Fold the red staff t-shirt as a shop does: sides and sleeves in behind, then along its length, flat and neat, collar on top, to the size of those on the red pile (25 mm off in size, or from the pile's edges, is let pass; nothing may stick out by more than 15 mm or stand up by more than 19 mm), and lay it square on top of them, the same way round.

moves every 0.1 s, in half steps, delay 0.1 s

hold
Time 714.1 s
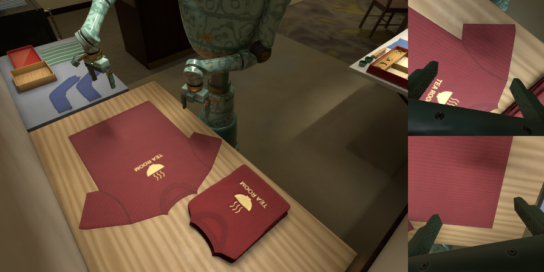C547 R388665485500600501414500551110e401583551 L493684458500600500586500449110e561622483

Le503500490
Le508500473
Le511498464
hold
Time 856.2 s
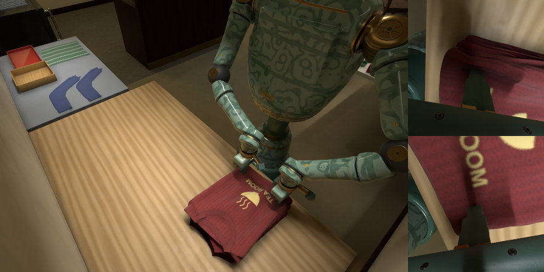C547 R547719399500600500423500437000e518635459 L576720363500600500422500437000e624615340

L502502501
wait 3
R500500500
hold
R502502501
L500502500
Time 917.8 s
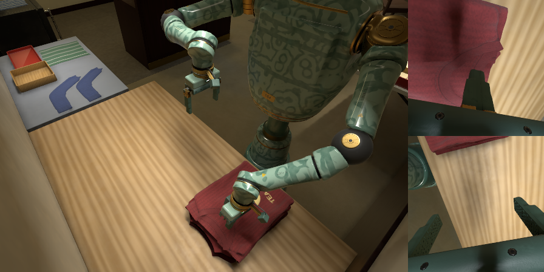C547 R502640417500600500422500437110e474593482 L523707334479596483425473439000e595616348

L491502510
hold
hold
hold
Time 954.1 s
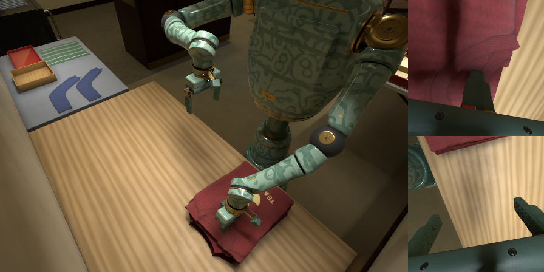C547 R503640417500600500422500438110e474594482 L520720335478596481426471440000e589625361

hold
L502504501
hold
hold
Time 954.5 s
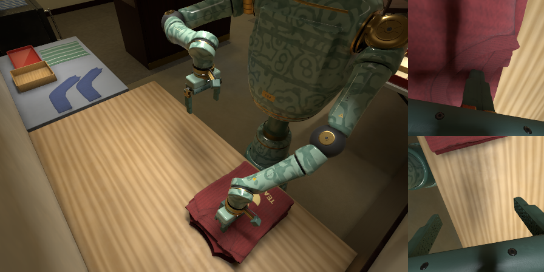C547 R503640417500600500422500438110e474594482 L520720335478596481426471440000e589625361

hold
L499502502
L497504503
L496504507
L493502510
L493504510
R500500500 L492502512
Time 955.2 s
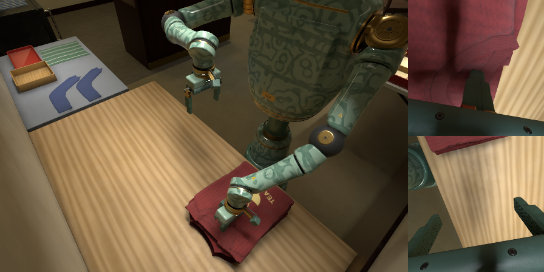C547 R503640417500600500422500438110e474594482 L519720336478596480426471440000e588625361

L492504512
L492504512
L492502512
L492504512
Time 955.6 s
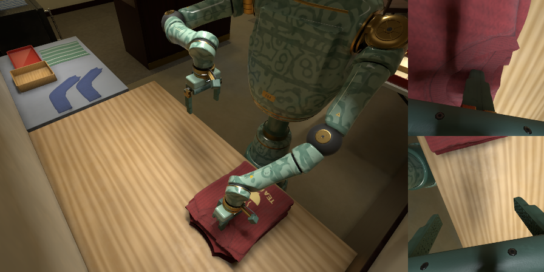C547 R503640417500600500422500438110e474594482 L518720338478596480426471440000e587625362

L492504512
L492502512
L493502510
L496504507
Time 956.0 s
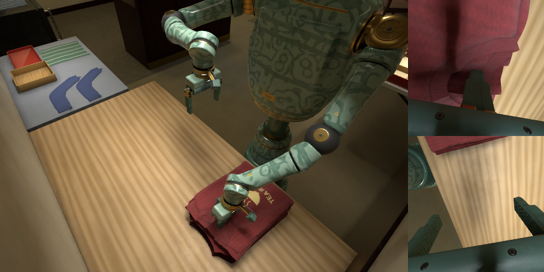C547 R503640417500600500422500438110e474594482 L517720339478596480426471440000e586626364

hold
hold
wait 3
L500498500500500500500
L499492502
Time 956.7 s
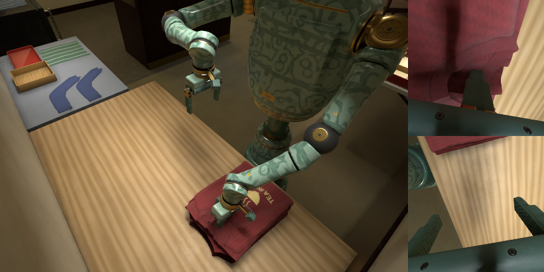C547 R503640417500600500422500438110e474594482 L516720340478596480426471440000e586626364

L499482504
L503462503
L506442500502500501500
L511434499502500499500
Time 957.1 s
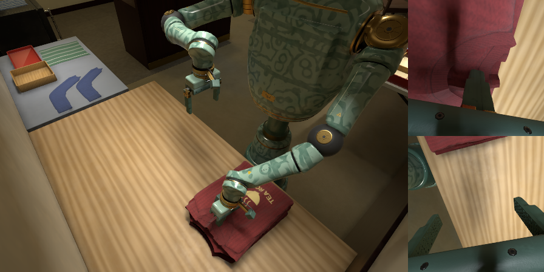C547 R502640417500600500422500438110e474594482 L516716340478596480425470440000e588624360

L513440500506500495500
L510464501
L504486501
L502498501
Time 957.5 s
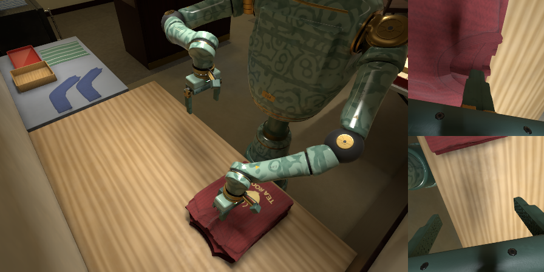C547 R503640417500600500422500438110e474594482 L518705340480596483425473439000e594619351

hold
L502496499501500498540
L515476500504500495540
L527454500507500492540
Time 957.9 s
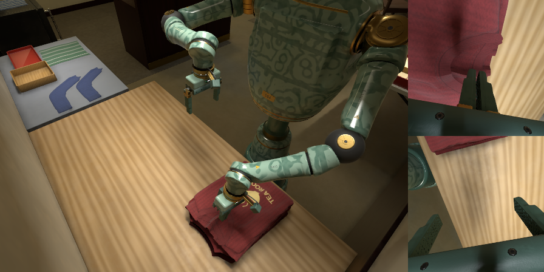C547 R503640417500600500422500438110e474594482 L519704340481597483425475439019e594619351

L543444496509500490540
L552446494509500490540
L562450495510500488537
L568452495510500488500e551462463
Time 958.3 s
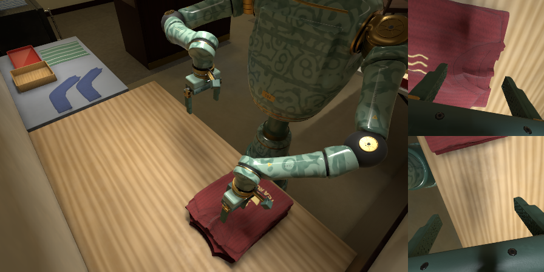C547 R503640417500600500422500438110e474594482 L528693339487599489423483438098e602614344

L577456494512500489500
L584458491510500488500
L588466493510500488500
L581472493509500490500
